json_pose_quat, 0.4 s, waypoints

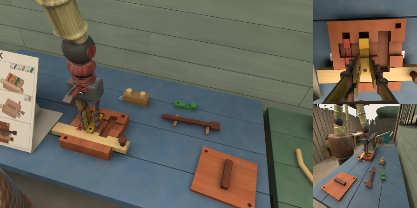R 476 95 862, 1 0 -100, 41 -91 0, 20. Camera 160 -389 1450, 61 44 -66, 63 -77 7
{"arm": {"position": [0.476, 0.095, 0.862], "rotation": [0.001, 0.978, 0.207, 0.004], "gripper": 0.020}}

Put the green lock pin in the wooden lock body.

{"arm": {"position": [0.477, 0.095, 0.863], "gripper": 0.033}}
